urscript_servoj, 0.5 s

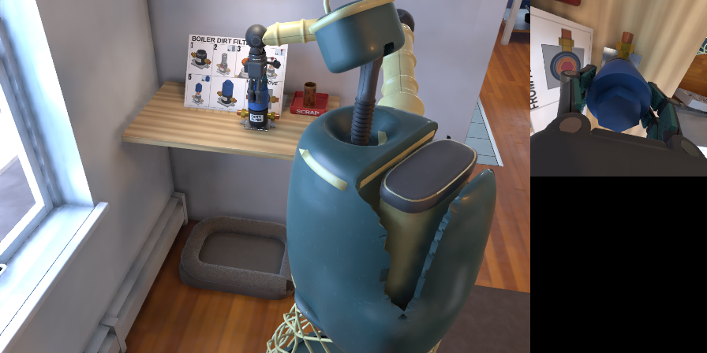R joints 122 54 57 100 107 81 -171, 753 -350 134, 0 -1 -100, -51 86 -1, 78. Torso joints 608. Base. Camera -448 789 987, 57 -56 -60, -70 -71 0
servoj([2.1235, 0.9381, 0.9932, 1.7447, 1.8599, 1.4121, -2.9856])
rq_move(78)
set_torso([0.608])
set_base([0.000, 0.000, 0.0000])

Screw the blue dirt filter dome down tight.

servoj([2.1656, 0.9192, 0.9283, 1.7405, 1.8929, 1.3810, -2.2440])
rq_move(100)
set_base([0.000, 0.000, 0.0001])
